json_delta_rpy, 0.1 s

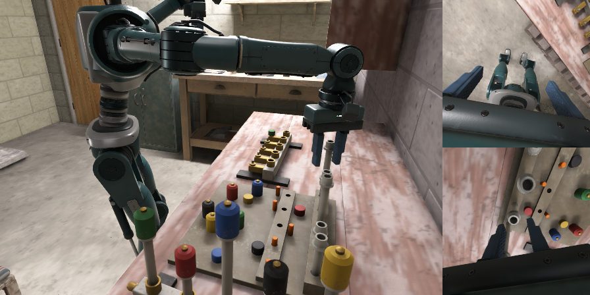R 464 -590 174, 0 0 -100, -100 6 0, 37. L 302 59 389, 0 0 -100, 0 -100 0, 110. Base. Camera 96 -1094 458, 23 89 -40, 97 -25 0

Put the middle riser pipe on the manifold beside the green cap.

{"right": {"position": {"x": 0.9, "y": -1.1, "z": -0.6}, "rotation": {"roll": -0.1, "pitch": 0.2, "yaw": 0.0}}}
